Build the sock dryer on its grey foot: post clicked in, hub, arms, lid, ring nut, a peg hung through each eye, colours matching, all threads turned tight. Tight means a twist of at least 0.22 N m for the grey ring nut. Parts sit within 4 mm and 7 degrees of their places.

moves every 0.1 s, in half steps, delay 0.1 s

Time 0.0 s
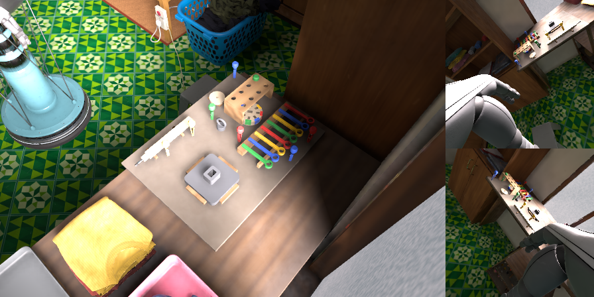C559 R339683463500600500591500459096t515488623i521606624m504606625e265662428 L377667550500600500409500541096t515512623i521394624m504394625e364641630

hold
B502500499
B506500498
B513499496
B520499494
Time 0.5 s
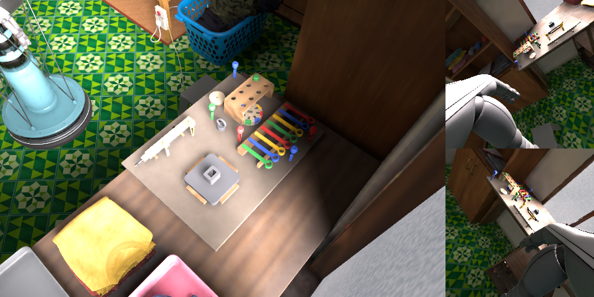C559 R340683462500600500591500459096t515488623i521606624m504606625e266662427 L378667549500600500409500541096t515512623i521394624m504394625e365641629

B526499492
B532499490
B538498488
B543498486
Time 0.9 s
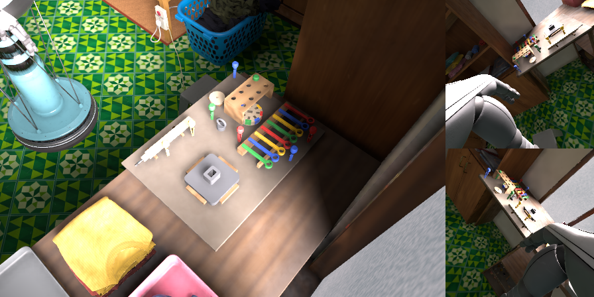C559 R348683454500600500590500457096t515488623i521606624m504606625e272662422 L389667540500600500410500544096t515512623i521394624m504394625e376641621

B548498484
B552497483
B557497482
B561497480
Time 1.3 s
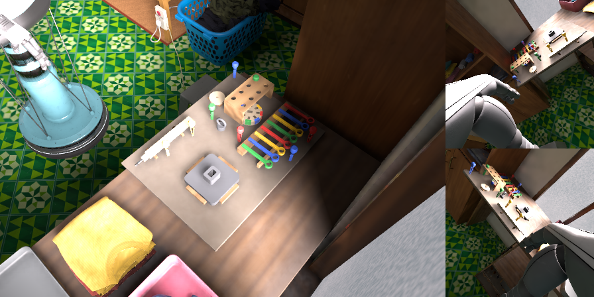C559 R362683440500600500588500452096t515488623i521606624m504606625e284662412 L407667523500600500412500548096t515512623i521394624m504394625e397641606

B564496479
B566496478
B569496478
B571496477
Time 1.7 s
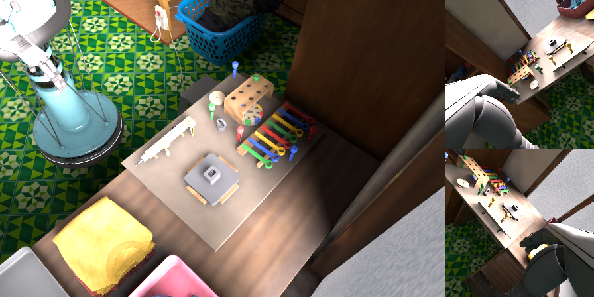C559 R380683419500600500585500447096t515488623i521606624m504606625e300662397 L430667500500600500416500554096t515512623i521394624m504394625e425641584

B572496477
B572496476
B572496477
B571496477
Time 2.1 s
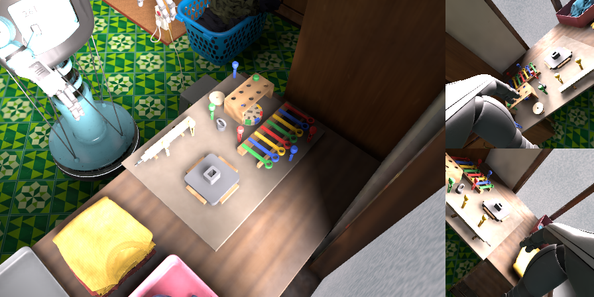C559 R398683396500600500580500441096t515488623i521606624m504606625e316662379 L453667472500600500420500559096t515512623i521394624m504394625e454641557

B570496477
B569496478
B566496479
B563496479
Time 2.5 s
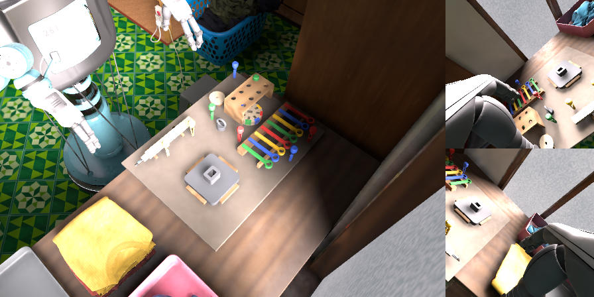C559 R413683371500600500576500435096t515488623i521606624m504606625e331662361 L474667444500600500424500565096t515512623i521394624m504394625e481641528

B560497480
B556497482
B551497484
B546498485
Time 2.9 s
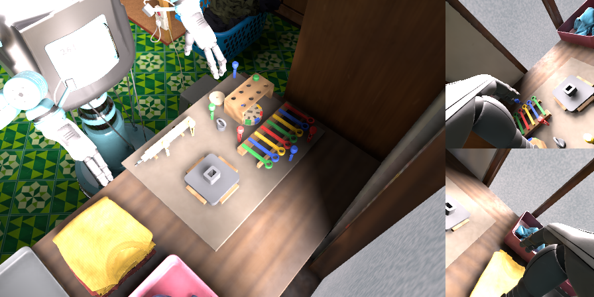C559 R425683350500600500572500431096t515488623i521606624m504606625e342662344 L490667419500600500428500569096t515512623i521394624m504394625e502641502

B541498486
B536498488
B531499490
B525499492
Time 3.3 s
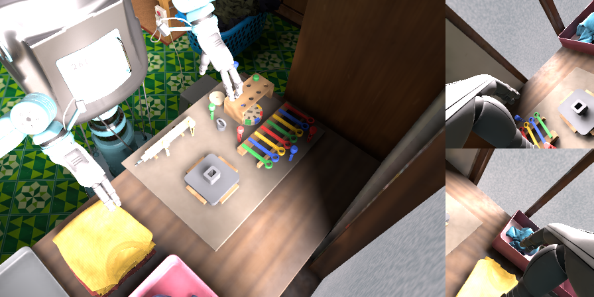C559 R432683335500600500569500428096t515488623i521606624m504606625e349662332 L499667402500600500431500572096t515512623i521394624m504394625e516641483

B518499494
B511500497
hold
hold
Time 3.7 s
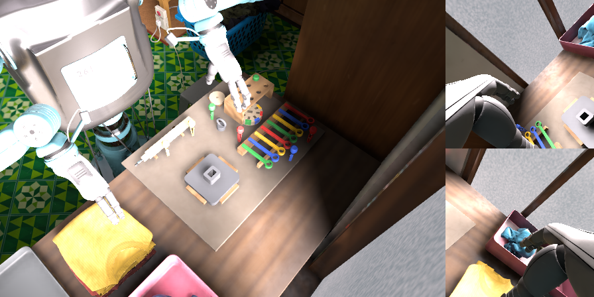C559 R435683330500600500568500427096t515488623i521606624m504606625e353662326 L503667395500600500432500573096t515512623i521394624m504394625e522641474

hold
hold
hold
hold
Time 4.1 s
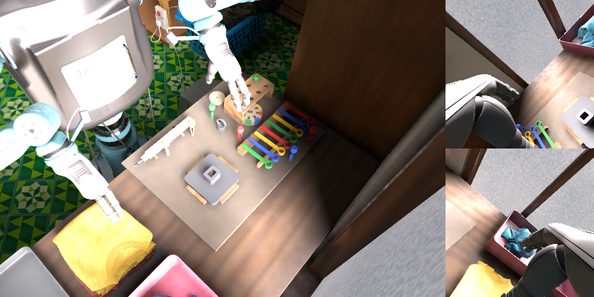C559 R435683330500600500568500427096t515488623i521606624m504606625e353662326 L503667395500600500432500573096t515512623i521394624m504394625e522641474

hold
hold
R493492497499496498500 L493508500500506500500t500499500i500501500m500502500
R485480496495488496500 L481518501498514501500t500493501i500507501m500507500
R472466490492474491500 L467532501498528504500t500489501i500512501m500512500
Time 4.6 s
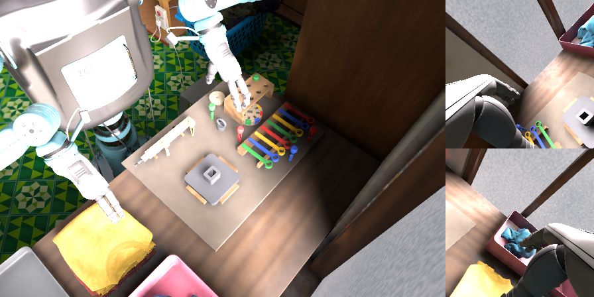C559 R434683330500600500569500428096t515488623i521606624m504606625e352662326 L503668395500600500433500574096t515512623i521395624m504394625e522641474

R460454486487460484500 L454544499498546504500t500485501i500514501m500512500
R449442481486444476500 L444556499497566507500t500487500i500512500m500512500
R445436479486432471500 L441562498497578509500t500488500i500511500m500512500
R450436478488436472500 L443562497498584511500t500487500i500511500m500512500
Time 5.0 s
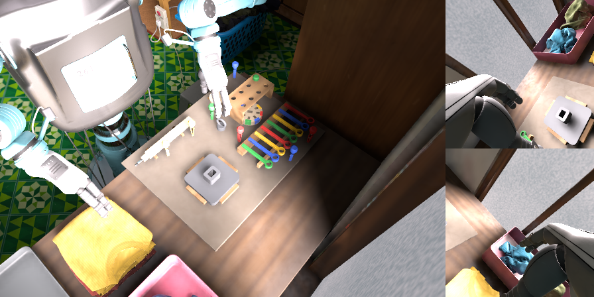C559 R427673327512599493586486450096t515488623i521606624m504606625e333656330 L493677395497600499460500592071t515496625i521411626m504409625e522647479

R457440478492450474500 L446558495499588510500t500488500i500511500m500512500
R471456481495468482500 L452554493499588510500t500495500i500503500m500501500
R481472486498482489500 L454552492502588511500t501480497i500512498m500506499
R491488494 L454550492504588509500t500499500i500503500m500504500e492528448
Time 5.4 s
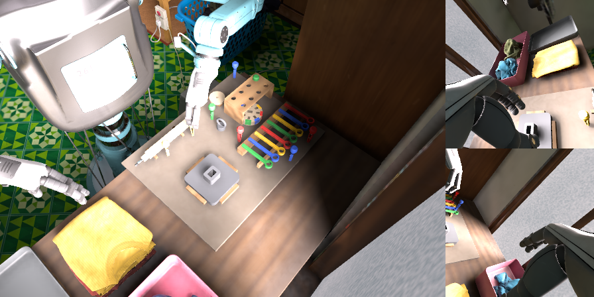C559 R419661323532595495594467486096t515488623i521606624m504606625e313645339 L482689395490599503522499598046t515483624i521423626m504422625e522656481

L452548493506590508500t500492498i500508499m500506499
L452548493506590508500t499507501i500497501m500501501
R500500500 L450548493507588507500
L448548491508588504500m500499500
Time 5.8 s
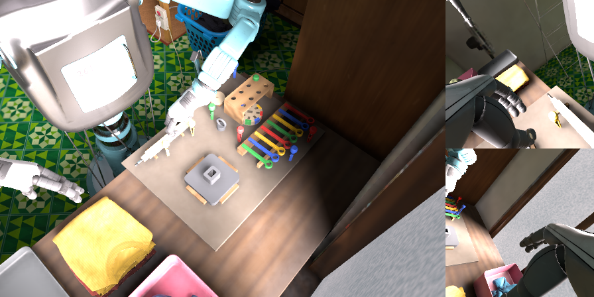C559 R417660322534594496593466489096t515488623i521606624m504606625e312644340 L471700393488598515576500564032t515475623i521430625m504426625e519662467

L447550492508590502500
L444550492510588501500
L440552492509588499500e425508391
L435554493508588497500e413506395
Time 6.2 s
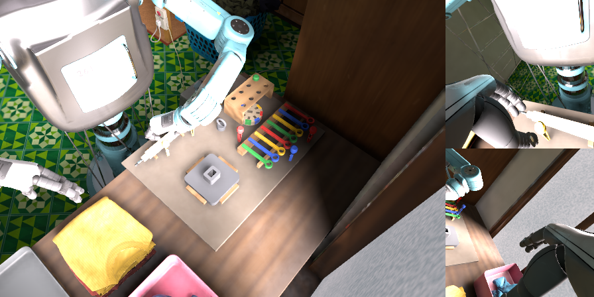C559 R418660322534594496593466489096t515488623i521606624m504606625e312644340 L460710392499597526600500505040t515481624i521426626m504425625e508668444

L431554493508584497500e402506404
L432554495507572496500e405498419
L440548497505556497500e417496440
L458536499502536496500
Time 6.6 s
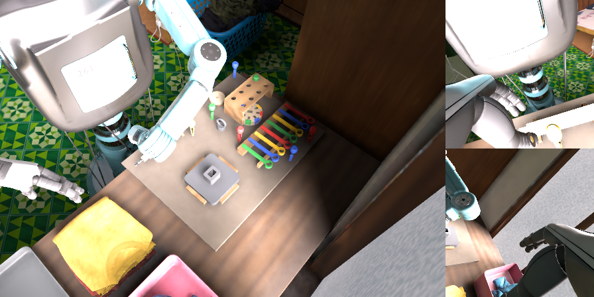C559 R417659322534594496593466489096t515488623i521606624m504606625e312644340 L447722391517595528585500448040t515481624i521426626m504425625e489669424

L477524501501520497500
R500500500 L491512501500510500500
hold
hold
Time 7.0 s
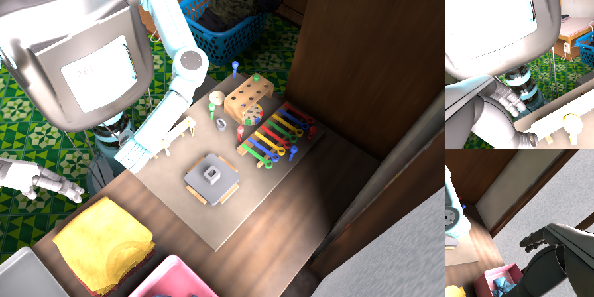C559 R417659322534594496593466489096t515488623i521606624m504606625e312644340 L441727391523594525574500432040t515481624i521426626m504425625e479670419

L501514504
L504528509
L508540512
L511544512497500499500
